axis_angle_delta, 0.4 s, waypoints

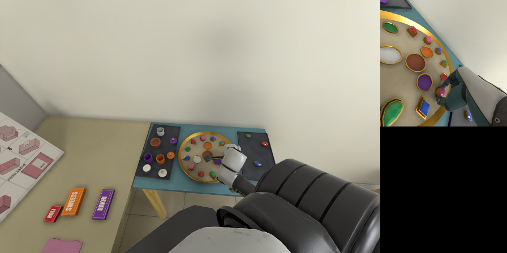R 270 -439 803, -11 -13 -99, 77 -64 0, 11, tips 15 28 124, 15 64 125, 6 45 63, -10 42 56, -22 42 51. Base. Head -36 50. Camera 52 -50 1547, 52 -37 -77, -58 -81 0

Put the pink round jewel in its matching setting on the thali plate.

position: 0.0 0.0 -0.3; rotation: -0.95 -0.16 0.28 0.1; gripper: 0.0; thumb: 0.0 1.4 -0.4; index: 0.2 -1.3 -0.4; middle: 0.0 0.0 0.0; ring: 0.0 0.0 0.0; little: 0.0 0.0 0.0
base: 0.0 0.0 0.0
